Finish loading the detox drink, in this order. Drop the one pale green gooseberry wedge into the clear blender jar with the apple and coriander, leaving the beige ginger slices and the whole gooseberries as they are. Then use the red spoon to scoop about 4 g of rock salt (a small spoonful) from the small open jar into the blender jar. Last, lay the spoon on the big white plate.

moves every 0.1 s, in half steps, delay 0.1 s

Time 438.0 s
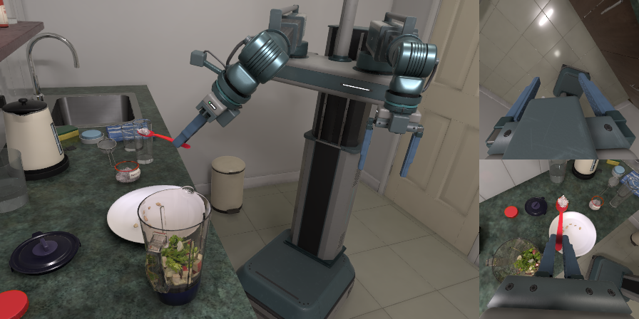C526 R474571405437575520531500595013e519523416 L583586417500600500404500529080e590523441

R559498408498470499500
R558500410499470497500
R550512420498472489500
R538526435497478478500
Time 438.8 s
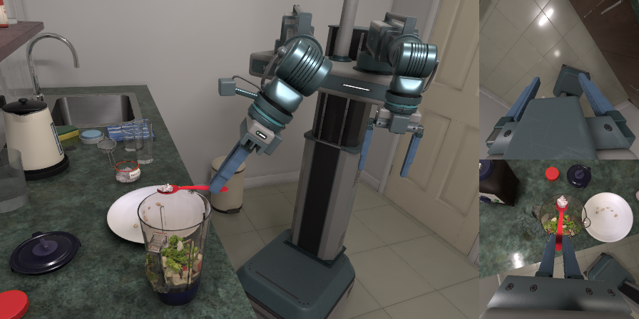C526 R490579377454589496500504600013e521523406 L583586417500600500404500529080e590523441

R493516512477498470500
R493508514476496472500
R490502516476494472500
R488498517477494470500
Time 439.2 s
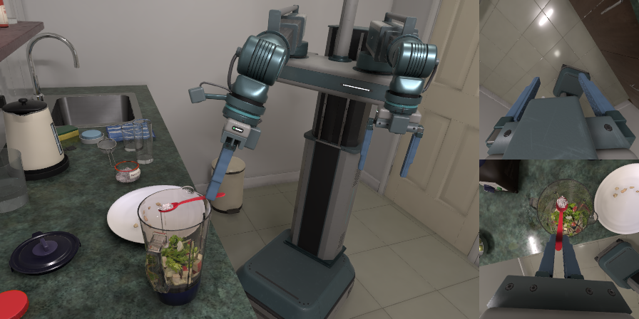C526 R489583379475595480500521598013e508523418 L583586417500600500404500529080e590523441

R488494517479492471500
R485490518481490470500
R481490517486488467500
R478490513493486466500
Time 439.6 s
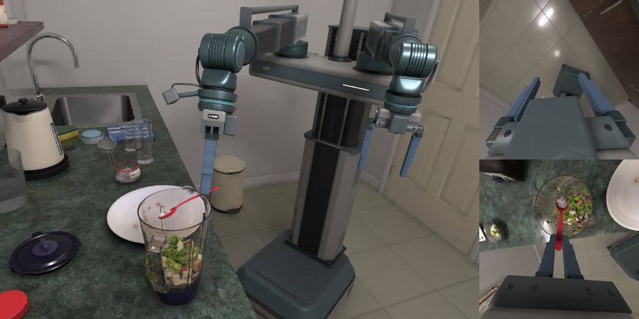C526 R486582382499594465501535594013e492523429 L583586417500600500404500529080e590523441

R477488511498486465500
R477484511500486464500
R475478510500486464500
R475472510500488466500
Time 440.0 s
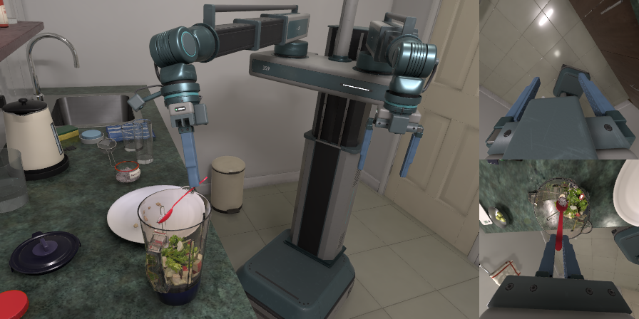C526 R481580384527590465500536593013e472523429 L583586417500600500404500529080e590523441

R478472509500490470500
R480474508500490477500
R488480504499492485500
R494488504499496491500
